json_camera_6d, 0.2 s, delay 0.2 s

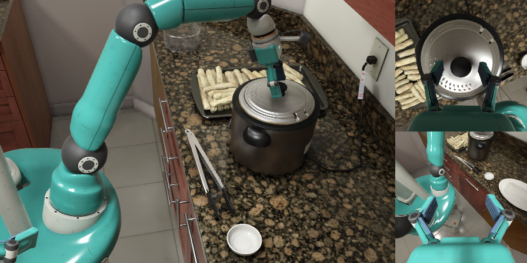R -265 124 572, 37 -11 92, 90 30 -32, 96. L 215 -121 1097, 34 77 54, -27 63 -73, 72. Camera 866, 2 -75 -66
{"right": {"position": [-0.265, 0.124, 0.572], "rotation": [0.242, -0.947, -0.212, 0.897, 0.301, -0.323], "gripper": 0.096}, "left": {"position": [0.215, -0.121, 1.097], "rotation": [0.901, -0.100, -0.421, -0.270, 0.630, -0.728], "gripper": 0.072}}

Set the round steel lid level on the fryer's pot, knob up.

{"right": {"position": [-0.266, 0.124, 0.572], "rotation": [0.242, -0.947, -0.212, 0.897, 0.301, -0.324], "gripper": 0.096}, "left": {"position": [0.174, -0.163, 1.075], "rotation": [0.901, -0.100, -0.422, -0.270, 0.631, -0.727], "gripper": 0.096}}
